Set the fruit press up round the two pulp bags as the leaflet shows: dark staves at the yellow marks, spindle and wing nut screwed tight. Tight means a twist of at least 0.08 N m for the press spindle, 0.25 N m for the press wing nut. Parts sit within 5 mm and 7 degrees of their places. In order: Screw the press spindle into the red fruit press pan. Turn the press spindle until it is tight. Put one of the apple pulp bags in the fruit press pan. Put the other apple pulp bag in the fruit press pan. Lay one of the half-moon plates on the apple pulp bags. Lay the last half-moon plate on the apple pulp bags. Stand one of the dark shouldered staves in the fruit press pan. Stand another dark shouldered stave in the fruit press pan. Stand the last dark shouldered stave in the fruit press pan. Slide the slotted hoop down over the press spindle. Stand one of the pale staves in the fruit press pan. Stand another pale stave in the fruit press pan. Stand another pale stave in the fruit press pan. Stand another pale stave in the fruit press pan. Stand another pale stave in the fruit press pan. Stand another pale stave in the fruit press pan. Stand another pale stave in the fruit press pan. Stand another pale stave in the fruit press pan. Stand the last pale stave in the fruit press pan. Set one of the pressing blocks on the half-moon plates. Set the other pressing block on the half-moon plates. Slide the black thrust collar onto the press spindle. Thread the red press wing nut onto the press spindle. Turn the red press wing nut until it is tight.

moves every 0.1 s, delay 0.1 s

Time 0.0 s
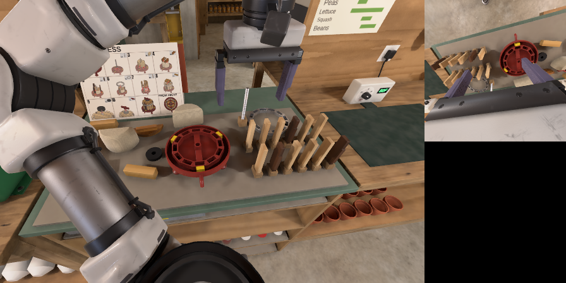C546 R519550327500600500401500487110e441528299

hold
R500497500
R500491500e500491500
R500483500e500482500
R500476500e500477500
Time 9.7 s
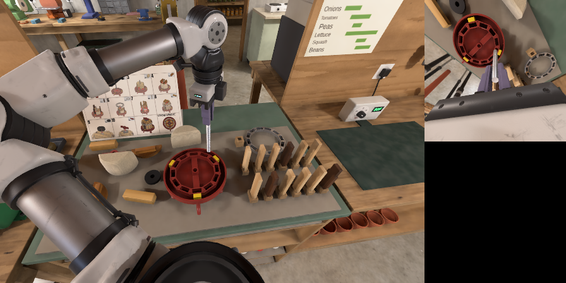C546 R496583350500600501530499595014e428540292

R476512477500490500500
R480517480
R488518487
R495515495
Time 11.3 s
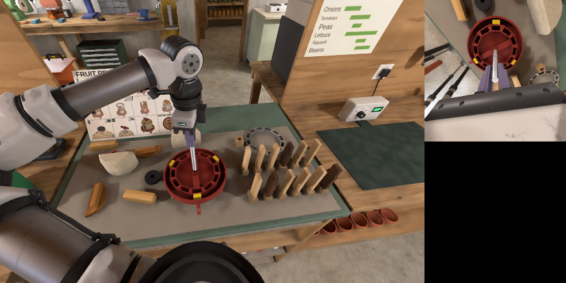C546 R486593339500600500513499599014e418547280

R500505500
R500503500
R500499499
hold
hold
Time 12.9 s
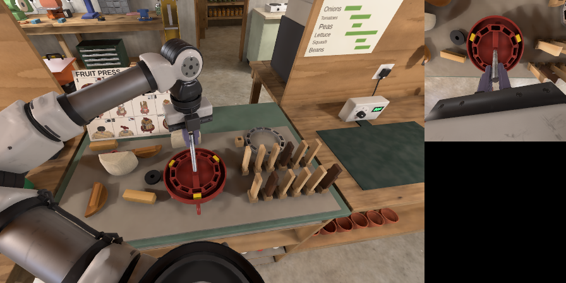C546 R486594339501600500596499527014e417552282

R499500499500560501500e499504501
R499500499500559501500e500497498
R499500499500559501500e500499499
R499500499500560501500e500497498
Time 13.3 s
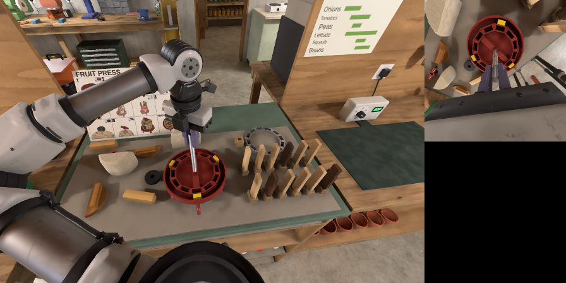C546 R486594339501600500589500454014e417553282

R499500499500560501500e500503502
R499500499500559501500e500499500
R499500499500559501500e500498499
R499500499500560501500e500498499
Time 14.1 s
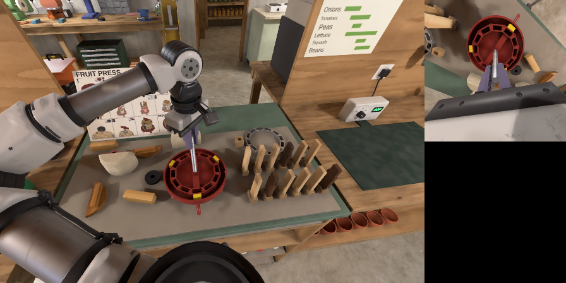C546 R486595339501600500435500424014e417553282

R499500499501560501500e500497498
R499500500501558501500e499504501
R499500500501548501500e500499499
R499500500500535501500e501493497
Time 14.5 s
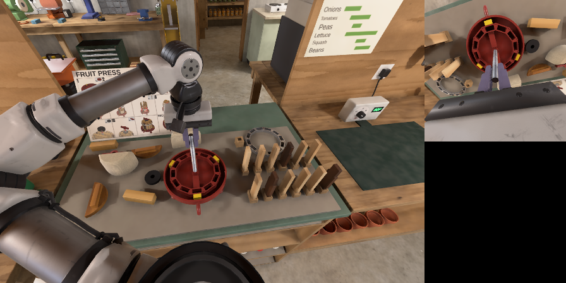C546 R486595339501600500400501498014e417554283

R499500499500519500500
hold
hold
hold
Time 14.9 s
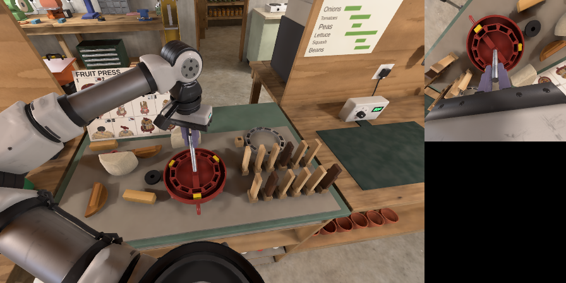C546 R486595339501600500405501531014e417552282

R500500499500500500510
hold
hold
hold
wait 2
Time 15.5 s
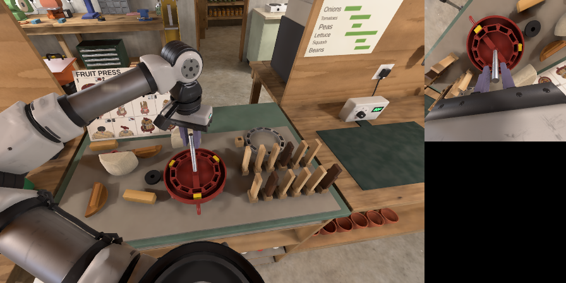C546 R486595339501600500405501531024e417552282

R500500501501487500500
R500500501501464500500
R500500500500447500500e506473489
R500500500500441500500e504481492
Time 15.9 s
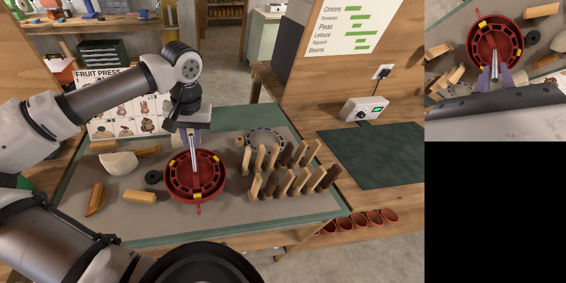C546 R486595339500600501400500498024e417550281

R500500500500440500500e503489496
R500500500500439499500e500500500
R500500500500439499500e500498498
R500500500500440499500e500499499
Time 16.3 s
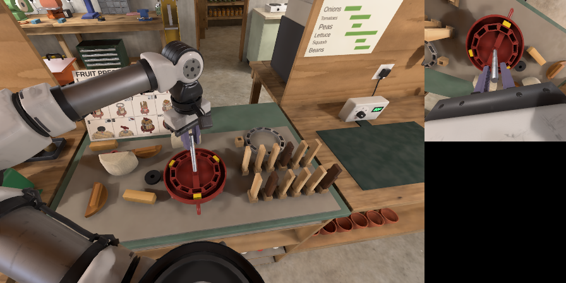C546 R486595339500600500437500422024e419544279

R500500500500440500500e499504502
R500499500500440500500e500501501
R500500500500440500500e500500500
R500500500501439500500e500499499
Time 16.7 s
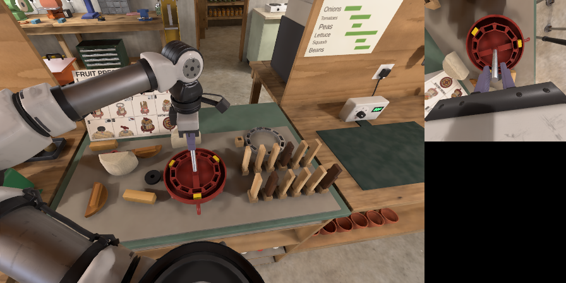C546 R486595339500600500519500402024e419544279

R501500500501439500500e499500499
R500500500500440499500e499503501
R500500500500440499500e500500500
R500500500500440500500e500500500
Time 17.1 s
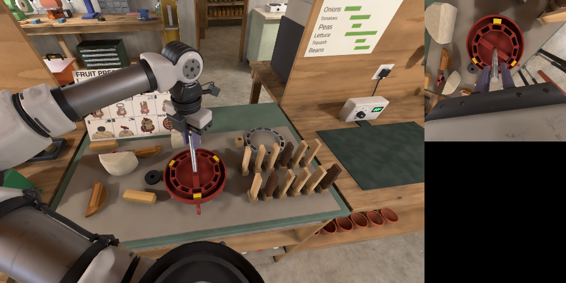C546 R486595339500600500581500442024e418545279

R500500500500440500500e500500500
R501500500500440500500e500498499
R500500500500439500500e500500500
R500500500500439500500e499502500
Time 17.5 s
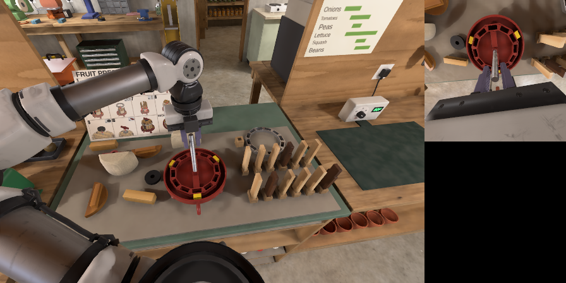C546 R486595339500600500597500525024e419544279

R500500501501440499500e500501500
R500500500501440500500e499501500
R500500500500446500500e500499500
R501500500500458499500
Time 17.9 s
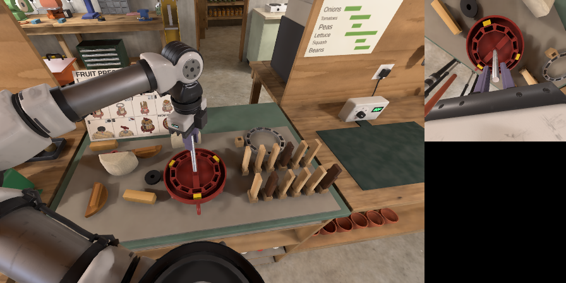C546 R486595339500600501534499594024e418545279

R500500500500473500483
R500500500500487500500
R500500500
hold
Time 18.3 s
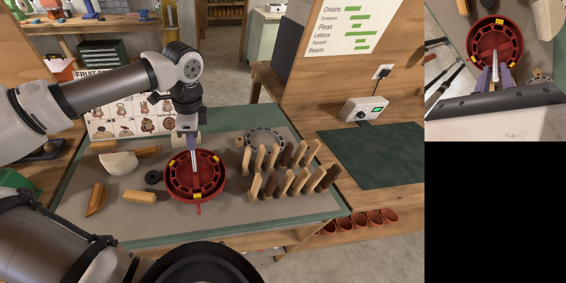C546 R486595339500600501501499600024e419541277

hold
hold
R500500499500513500500
R500500499500536500500e494520508
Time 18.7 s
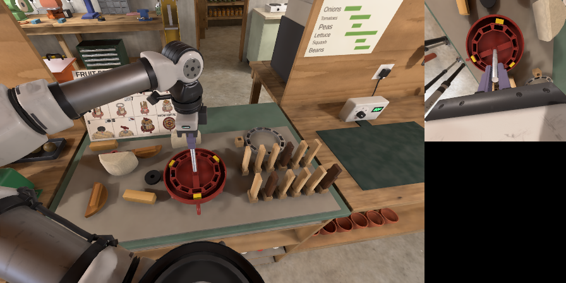C546 R486595339501600500502500600013e419541277

R500500499500554500500
R500500499500560500500
R500500500500560500500e496519507
R500500500500560500500e498511504
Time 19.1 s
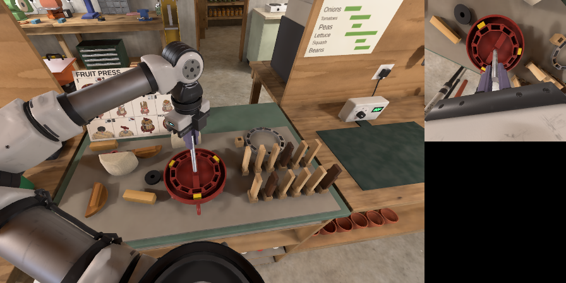C546 R486595339500600500570500572013e417551281

R500500500500560500500e500499499
R500500500500560500500
R500500500500559500500e499501499
R500500500500560500500e500500500
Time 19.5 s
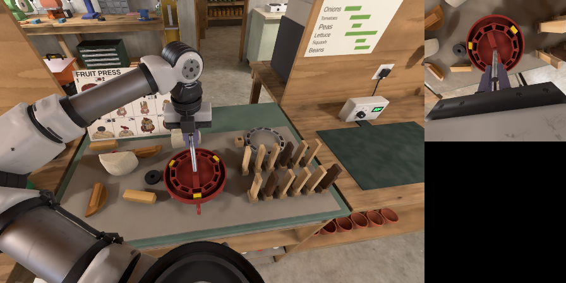C546 R486595339500600500600500493013e417553283

R500500500500560500500e500496498
R500500500500560500500e500500500
R501500500500560500500e500498499
R501500500500560501500e500502502
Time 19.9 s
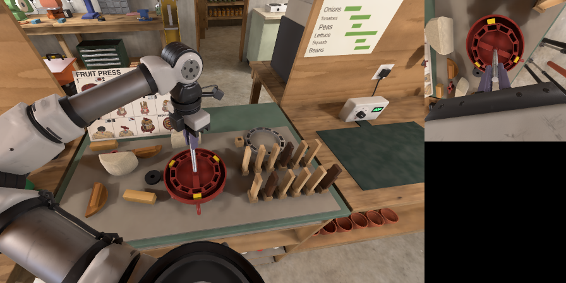C546 R486595339501600500560500420013e417553282

R501500500500560500500e500502501
R501500500500560500500e500498499
R501500499501560500500e500500499
R501500499501560500500e500497498
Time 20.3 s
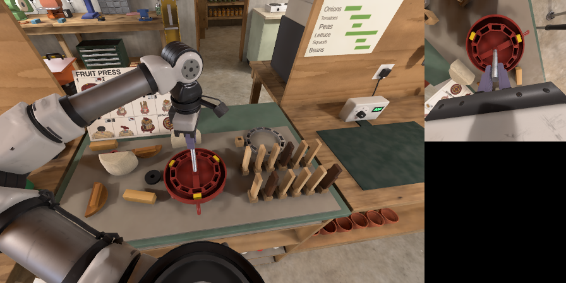C546 R486595339501600500478500403013e417553283

R501500499500560501500e500502502
R501500499501559501500e500500500
R501500499500560500500e500501500
R501500499500560500500e500497498
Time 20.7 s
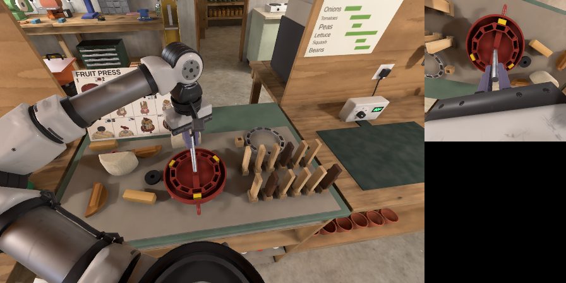C546 R486595339501600500412500453013e417554283

R501500499500554500500
R500500498500542500500e499507502
R500500498500527500500e499501499
R500500498500512500500
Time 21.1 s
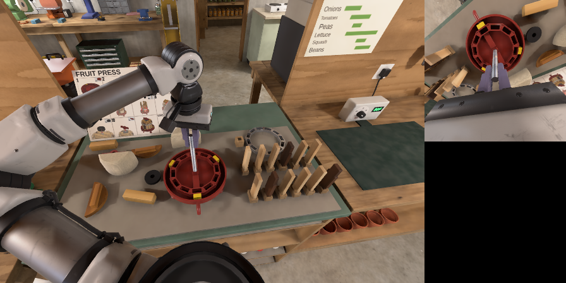C546 R486595339501600500402501521013e417555283

hold
hold
R500500500500500500500
hold
hold
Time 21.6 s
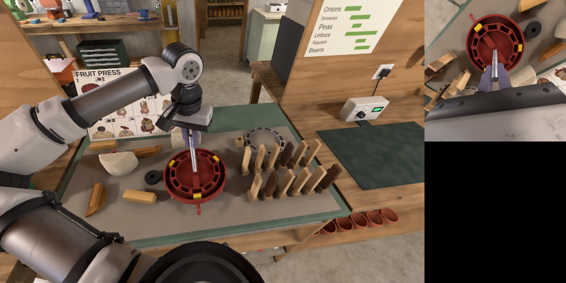C546 R486596339501600500404501528013e417555283

hold
R500500499500500500510
hold
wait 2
R500500501500498500500
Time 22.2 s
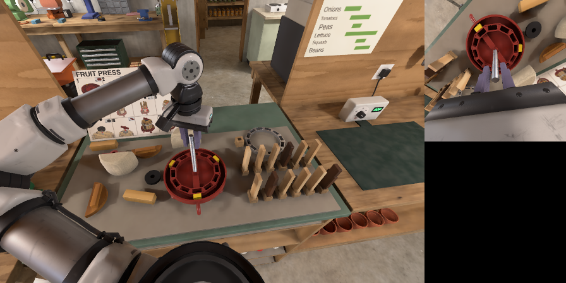C546 R486596339501600500404501528023e417555283

R500500500501480500500
R500500499501457500500
R500500499500444500500
R500500500500441500500
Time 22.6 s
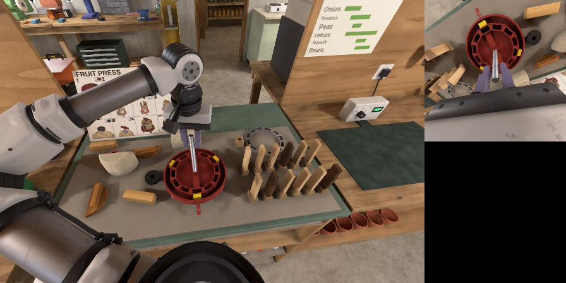C546 R486596339500600501400500498023e417551281

R500500500500440499500e503486494
R500500500500440499500e501495497
R500500500500440499500e500499499
R500500500500440500500e500500500
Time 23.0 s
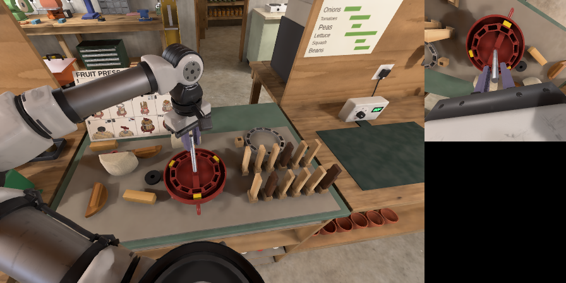C546 R486596339500600500436500423023e418545279

R500499500500440500500e500498499
R500500500500441499500e499502500
R500500500501440499500e500499498
R500500500500440500500e500500500
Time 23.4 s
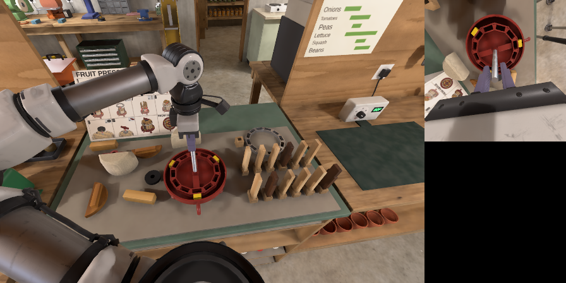C546 R486596339500600500506500400023e418544279

R500500500500440500500e499505503
R501500500500441500500e500501501
R500500500500441500500e500500500
R500500500500440500500e499500499
